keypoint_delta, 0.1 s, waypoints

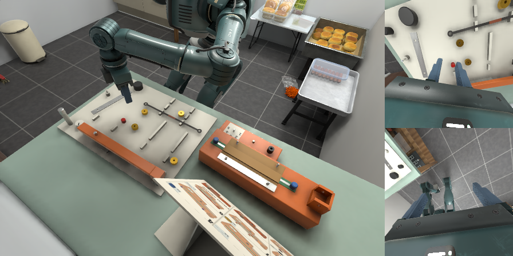R -372 294 911, 0 100 0, -64 0 77, 110. L -210 465 499, 1 100 0, 51 0 -86, 32. Base. Camera 561, 2 79 62, 100 -2 0

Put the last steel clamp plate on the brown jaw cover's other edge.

R500499500 L441522541507501507491501495 B500500500
